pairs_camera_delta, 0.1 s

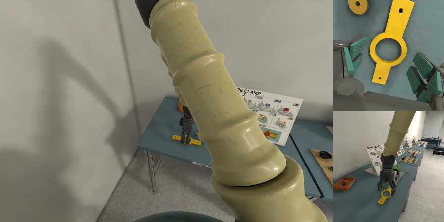R 128 161 844, 0 78 63, -31 60 -74, 88. Base. Camera 697, 0 -78 -63

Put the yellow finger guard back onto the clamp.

position x=+2 y=+13 z=+11 | base forward=+0 left=+0 turn_left=+0.0
